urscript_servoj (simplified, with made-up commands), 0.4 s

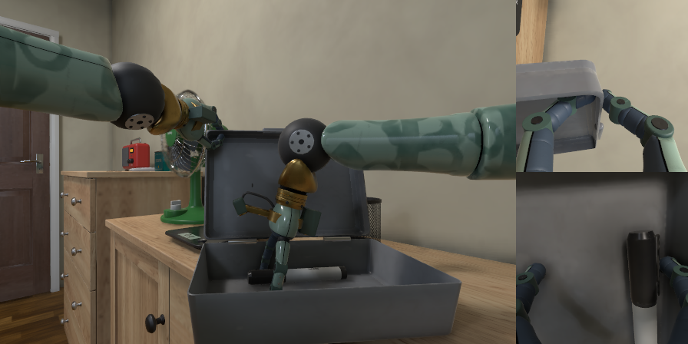R joints 41 82 -35 118 87 -76 66, 366 -294 819, 18 19 -96, 82 -57 5, 75, tips 0 -43 97, 0 42 97. L joints 101 -12 -90 62 30 -10 -115, 490 -304 1018, 43 -90 -8, 7 -5 100, 0, tips 0 1 94, 0 -9 96. Torso joints 255. Head -40 0. Camera 108 -60 955, 76 -64 -1, -64 -76 0
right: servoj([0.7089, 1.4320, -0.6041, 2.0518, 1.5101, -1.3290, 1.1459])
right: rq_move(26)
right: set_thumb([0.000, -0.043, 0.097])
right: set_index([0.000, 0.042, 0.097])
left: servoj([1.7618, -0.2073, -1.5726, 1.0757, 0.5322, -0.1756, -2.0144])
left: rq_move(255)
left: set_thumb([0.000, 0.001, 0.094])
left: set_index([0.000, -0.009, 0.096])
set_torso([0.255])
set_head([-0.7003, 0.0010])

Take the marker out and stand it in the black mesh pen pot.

right: servoj([0.7100, 1.4316, -0.6037, 2.0519, 1.5061, -1.3288, 1.1370])
right: rq_move(67)
right: set_thumb([0.000, -0.038, 0.097])
right: set_index([0.000, 0.034, 0.097])
left: servoj([1.7607, -0.2081, -1.5701, 1.0744, 0.5297, -0.1750, -2.0152])
left: set_thumb([0.000, -0.007, 0.090])
left: set_index([0.000, 0.011, 0.085])
